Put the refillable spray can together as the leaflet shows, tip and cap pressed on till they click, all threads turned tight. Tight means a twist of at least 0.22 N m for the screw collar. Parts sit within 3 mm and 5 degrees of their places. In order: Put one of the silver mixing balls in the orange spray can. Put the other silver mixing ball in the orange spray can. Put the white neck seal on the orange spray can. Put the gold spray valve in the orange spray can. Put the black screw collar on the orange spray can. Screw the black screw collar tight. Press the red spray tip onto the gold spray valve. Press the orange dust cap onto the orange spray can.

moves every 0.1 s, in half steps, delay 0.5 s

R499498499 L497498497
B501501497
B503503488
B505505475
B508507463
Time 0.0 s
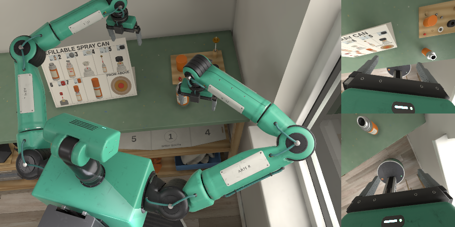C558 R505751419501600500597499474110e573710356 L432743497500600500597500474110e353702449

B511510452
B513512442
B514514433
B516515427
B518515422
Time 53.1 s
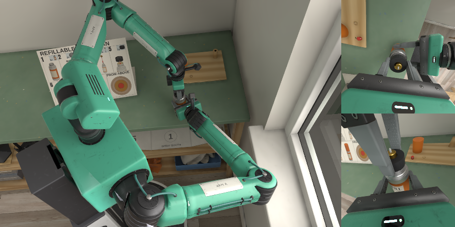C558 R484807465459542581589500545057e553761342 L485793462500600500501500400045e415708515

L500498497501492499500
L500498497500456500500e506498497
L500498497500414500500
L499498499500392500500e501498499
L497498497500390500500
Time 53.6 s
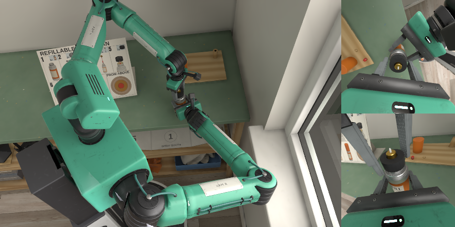C558 R484807465459542581589500545057e553760342 L485793462500600499453499412056e414708515

L497498497500390500500
L500498497500388500500e509500497
L500498497500388500500
L500498497500390500500e504494499
L497498497500390500500
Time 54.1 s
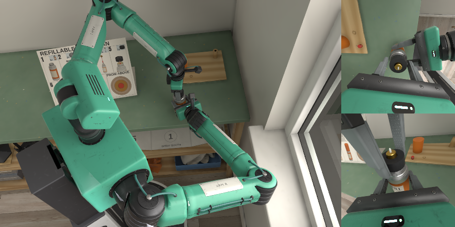C558 R484807465459542581589500545057e553761342 L485793462501600500503500400056e414708515

L499496499500388500500
L497498497500388500500e503500500
L500498497500390500500
L500498497500390500500e503496500
L500498497500388500500
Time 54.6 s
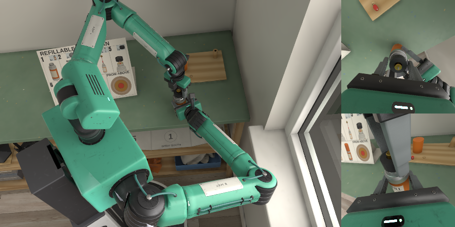C558 R484807465459542581589500545057e553761342 L485793462500600500586500448056e415707515

L499498496500388500500
L499498496500390500500e503500500
L499498499500390500500
L500498497500388500500e504496499
L499498496500388500500
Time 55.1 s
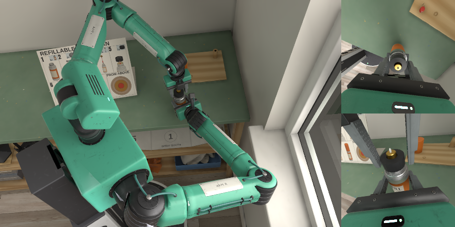C558 R484807465459542581589500545057e553761342 L485793462500600501590500545056e415707515

L499498496500390500500
L497498497500390500500e500498500
L499498499500390500500
L500498497501390501500
L500498497501388501500e509498497
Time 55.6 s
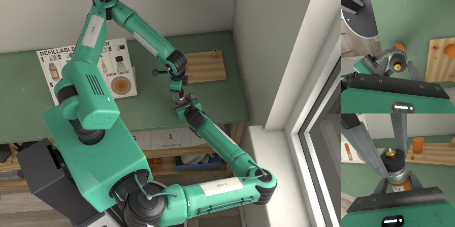C558 R484807465459542581589500545057e553761342 L485793462499600500510500600056e415707515

L500498497500388500500
L499498496500390500500
L497498497500390500500e501498499
L499498499500392500500
L500498497500410500500
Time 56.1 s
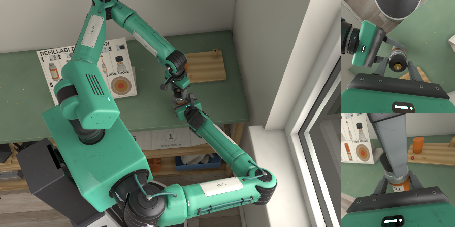C558 R484807465459542581589500545057e553761342 L485793462499600499422500562056e415707515

L500498497500434500500
L500498497500466500500
L499498499500488500500
hold
L499498496500500500460
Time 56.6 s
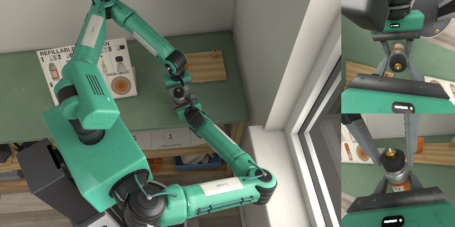C558 R484807465459542581589500545057e553761342 L485793462500600499405500468056e415706515

L499498496500500500460
L500498497500500500460
L500498497500502500490e510496496
L500498497500502500490
L499498496500500500490
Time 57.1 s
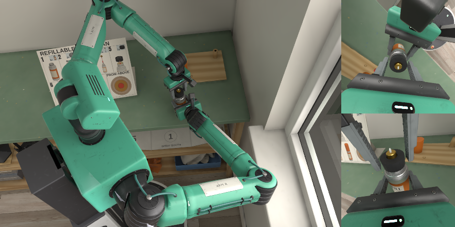C558 R484807465459542581589500545057e553761342 L485793462500600499420500440056e414706515

hold
hold
hold
hold
L500498497500544500500
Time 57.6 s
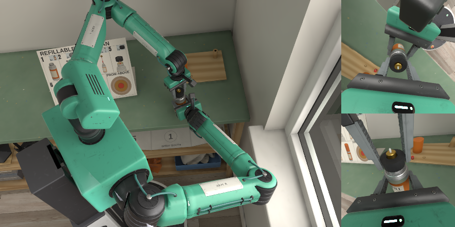C558 R484807465459542581589500545057e553760342 L485793462500600499419500441045e415705515

L500498497501590499500
L497498497501610499500e506502497
L497498497500610500500
L500498497500612500500
L500498497501612499500e504500499
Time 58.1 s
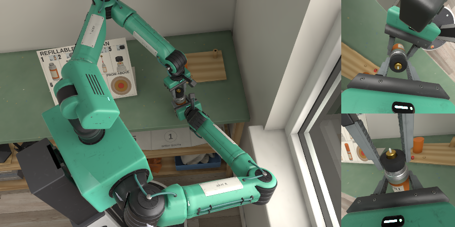C558 R484807465459542581589500545057e553760342 L485793462500600499419500441045e415706515

L499498499501610499500
L497498497501610499500
L497498497501612499500e504502499
L499498499501612499500
L500498497501612499500
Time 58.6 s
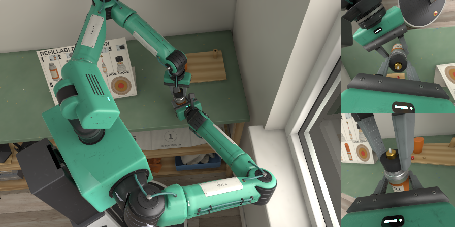C558 R484807465459542581589500545057e553761342 L485793462500600499404500527045e415707515

L500498497501612499500e504502499
L499498499501610499500
L499498499501610499500
L499498499501612499500e504502499
L499498499501612499500
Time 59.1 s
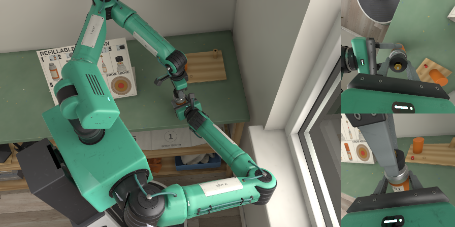C558 R484807465460542581589499545057e553761342 L485793462500600499471500596045e415707515

L500498497501610499500e503498500
L500498497501610499500
L500498497501612499500
L499498499501612499500e500500500
L499498499501612499500
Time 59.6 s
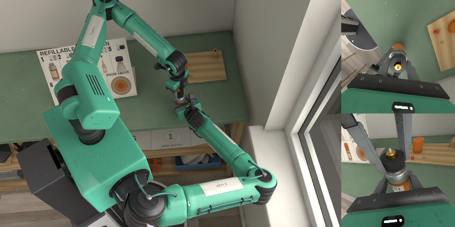C558 R484807465460543581589499545057e553761342 L485793462500600500566501576045e415707515

L500496497501610499500
L500498497501610499500e499500501
L500498497500612500500
L500498497500612500500
L500496497500610500500e503500500
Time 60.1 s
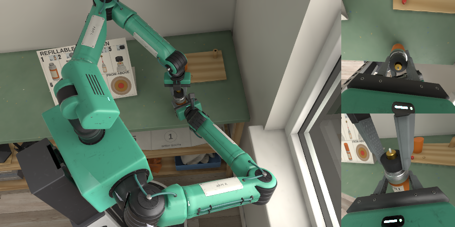C558 R484807465460543581589499545057e553761342 L485793462500600500599500485045e415707515

L499498499500610497500
L500498497501608499500
L500498497500590500500e503498500
L500498497500566500511
L500498497500534500500
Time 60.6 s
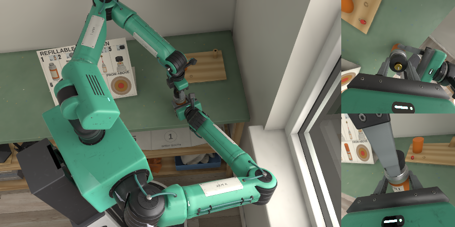C558 R484807465460542581589500545057e553761342 L485793462500600500540500409045e415708515

L499498496500512500500
hold
L497498497501492499500
L499498499501454499500
L499498499500414500500e506502497
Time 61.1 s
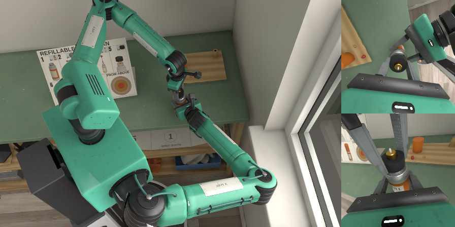C558 R484807465459542581589500545057e553761342 L485793462500600499458499409051e415708515

L500498497499394501500
L500498497500390500500e504498499
L500498497500388500500
L499498496500390500500e504498499
L497498497500390500500
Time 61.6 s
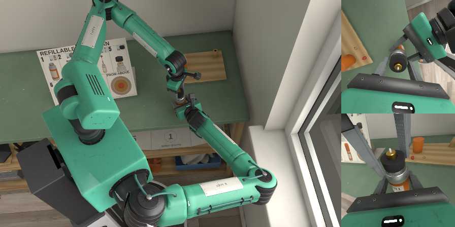C558 R484807465459542581589500545057e553760342 L485793462501600500465500406056e414708515

L497498497500388500500
L499498499500388500500e504498499
L500498497500390500500
L500496497500390500500
L499498496500388500500e501500501
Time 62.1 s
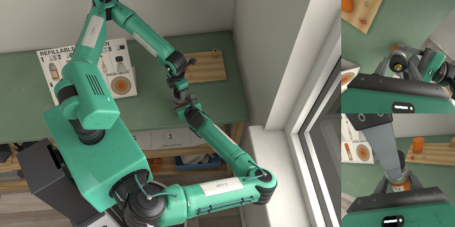C558 R484807465459542581589500545057e553761342 L485794462500600500559500419056e415708515

L499498499500388500500
L500498497500390500500e503494500
L499498496500390500500
L499498496500388500500
L497498497500388500500e504504499
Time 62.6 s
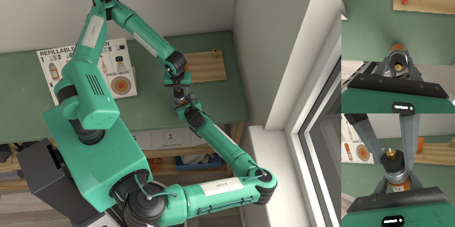C558 R484807465459542581589500545057e553761342 L485793462500600501600500506056e415708515

L499498499500390500500
L500498497500390500500e504496499
L500498497500388500500
L500496497500388500500
L497498497500390500500e501498499
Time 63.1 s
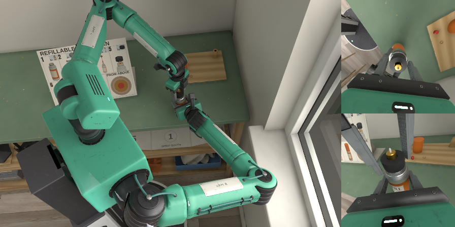C558 R484807465459542581589500545057e553760342 L485793462499600500548500588056e415707515

L497498497500390500500
L500498497501390501500
L500500497501388501500e507500499
L500498497500388500500
L499498496500390500500e500494500
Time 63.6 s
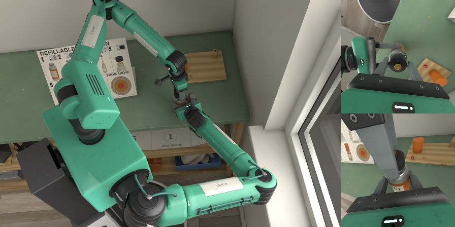C558 R484807465459542581589500545057e553760342 L485793462500600499452500587056e415707515

L497498497500394500500
L500498497500412500500
L500498497500434500500
L500498497500464500500
hold
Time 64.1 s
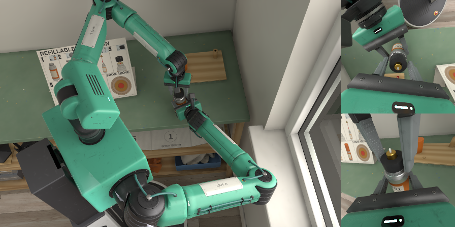C558 R484807465459542581589500545057e553760342 L485793462500600500400500506056e415706515

hold
L497498497500500500460
L499498499500500500460
L500498497500500500460
L500498497500500500490
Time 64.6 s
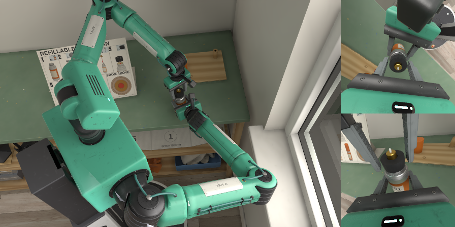C558 R484807465459542581589500545057e553761342 L485793462500600499419500441056e415706515

L499498496500500500490
L499498496500500500490
hold
hold
hold
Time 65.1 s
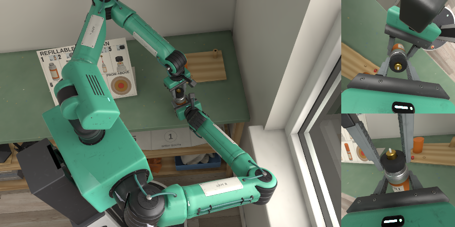C558 R484807465459542581589500545057e553760342 L485793462500600499420500441045e415707515

hold
L499498499500542500500e506496497
L499498499500586500500
L499498499500606500500
L499498496503606500500e506500500
L499498496503606500500
L499498496501606499500
L499500499500606500500e503502500
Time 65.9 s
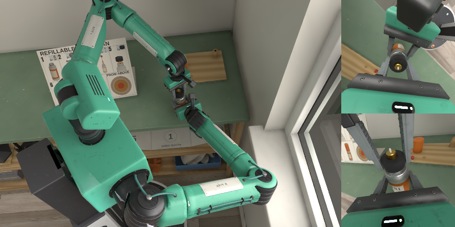C558 R484807465459542581589500545057e553761342 L485793462500600499414500449045e415706515

L499498499500606500500
L499498499503606500500
L499498499501606499500e506502497
L499498499501606499500
L499498499501606499500
